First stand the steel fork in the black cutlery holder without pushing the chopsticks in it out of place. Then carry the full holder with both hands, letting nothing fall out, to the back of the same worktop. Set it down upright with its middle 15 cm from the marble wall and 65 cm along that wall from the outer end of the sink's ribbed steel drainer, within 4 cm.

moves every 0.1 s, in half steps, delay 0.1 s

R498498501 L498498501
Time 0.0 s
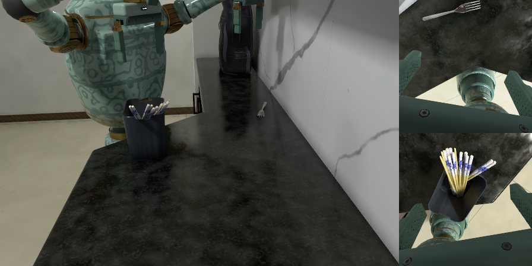C523 R462543479500600500431500427110e392508483 L540542563499600500432500427110e539505634

R498500501 L498504501500502500500
R498504501499502498500 L500512500500504500500
R497508502498506497500 L501528502499510498500
R494510502498510497500 L501542502497516499500
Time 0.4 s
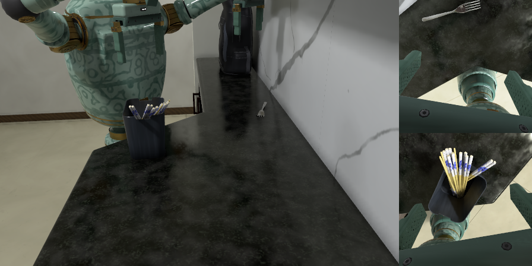C523 R462544479501600500430501429110e391509482 L540545563500600500429500430110e540507634

R489516502497514495500 L501560502497524499500
R488522503496518493500 L500574500497530499500
R486526504496520493500 L500586500497532499500
R485528503495522492500 L501592502497534499497
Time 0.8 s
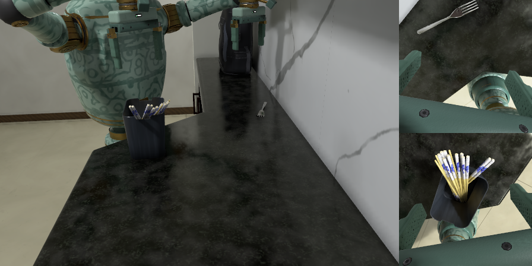C523 R460549479505600496421502438110e386512481 L541561563500600498416499446110e544519636

R483530504493524490500 L503588501499536498500
R483530504493526490500 L502580496499534498493
R483532504496526491500 L504570492502534499500
R483532504496526491492 L509558489504534499489
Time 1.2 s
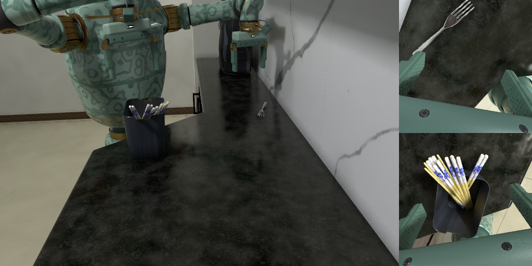C523 R456556480511599490411506454110e379515480 L542579562500600498405499470101e546532636

R482532505493526490500 L513546484506534498500
R478534507493524490476 L516536480509534499489
R476536514496522491500 L517530479511534498500
R473536518498522489478 L518528476511534498490e492526455
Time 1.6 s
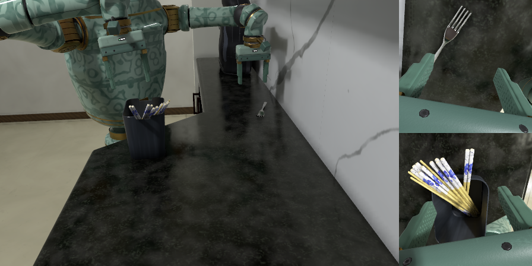C523 R452564481516597483405511472082e371520480 L545588558501600504400501496079e545538629

R473536520500520488500 L519526478512532500500
R473534520500516488480 L519526478512532500494
R474530519499512491500 L516522480509528499500
R477524520500510493493 L513518484506522498497
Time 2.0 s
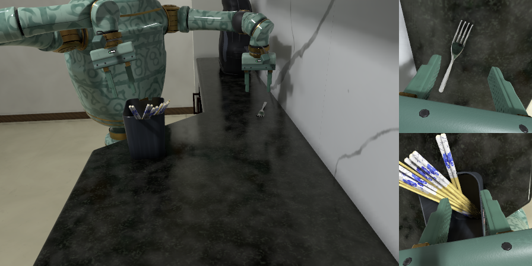C523 R446572485522596480403519484039e363524481 L549594553502599512402500520063e543542619

R483518518501508494500 L511512488503516498500
R489512512 L507508493503512498500
R494506506502502499500
R497502502
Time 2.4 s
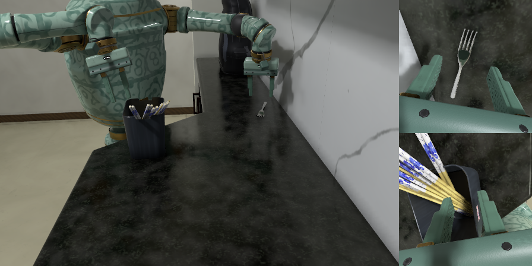C523 R444575488523595480403521488032e360526481 L551597551504599515404500529060e541544616

R498500501500500500500
L500498500500500500500
hold
L498500501500500500497
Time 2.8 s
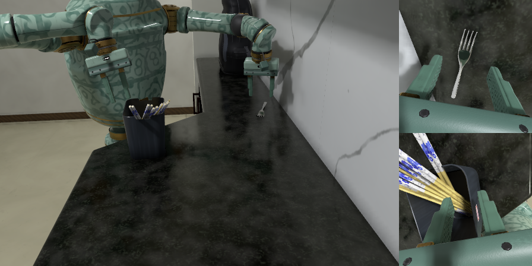C523 R443575488523595480403521488032e360527482 L551596551504599515404500529060e541544616

L498506501
L499514503500500500494
L499528503
L499544503500498500496
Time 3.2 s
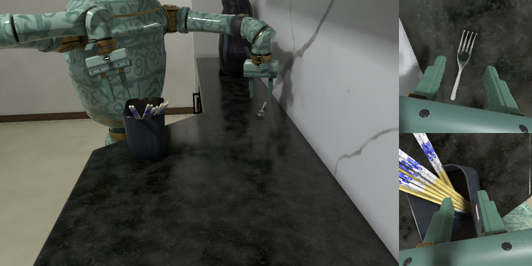C523 R443575488523595480403521488032e360527482 L551600552504599515404500529051e541546616

L498552504
L498552504
L499548503
L499540503
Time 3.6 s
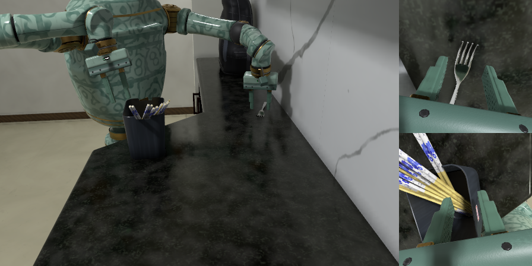C523 R444575488523595480403521488032e360527482 L550611552504599515404499528047e540553616

L498528501
L500518500
L500512500
L500508500
